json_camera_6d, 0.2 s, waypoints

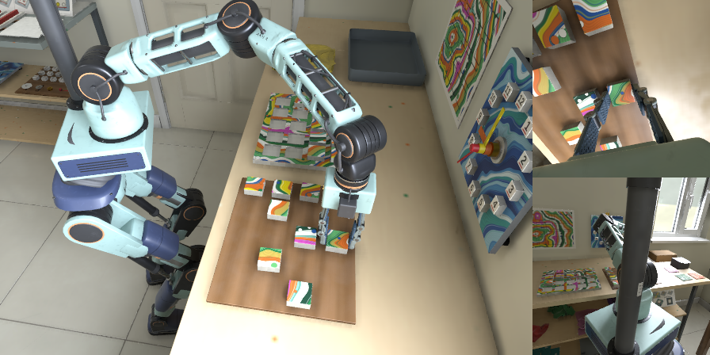R 161 132 823, 1 71 71, 98 13 -15, 50. Camera 712, -1 -71 -70
{"arm": {"position": [0.161, 0.132, 0.823], "rotation": [0.199, -0.694, 0.692, 0.980, 0.135, -0.147], "gripper": 0.050}}

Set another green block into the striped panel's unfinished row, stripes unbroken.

{"arm": {"position": [0.160, 0.133, 0.824], "rotation": [0.199, -0.695, 0.691, 0.980, 0.135, -0.147], "gripper": 0.040}}
